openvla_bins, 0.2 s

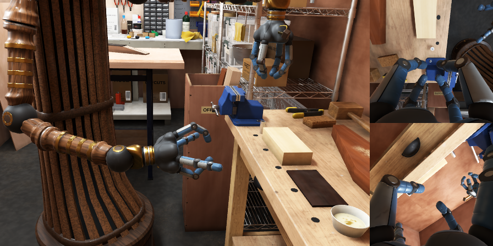R 82 81 988, 98 -9 15, -5 -96 -27, 47, tips 0 -36 166, 146 0 158, 0 31 163, -146 0 158. L 298 -179 1116, -3 93 36, -65 26 -71, 41, tips 0 32 179, 29 0 179, 0 -29 179, -29 0 179. Camera 1334, 3 -93 -36

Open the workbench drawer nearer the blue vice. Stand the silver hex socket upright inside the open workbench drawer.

136 134 135 137 140 115 47 128 129 132 125 128 131 128 121 124 131 128 131 127 132 126 128 128 128 46 128 127 128 127 128 128 128 129 128 129 128 128
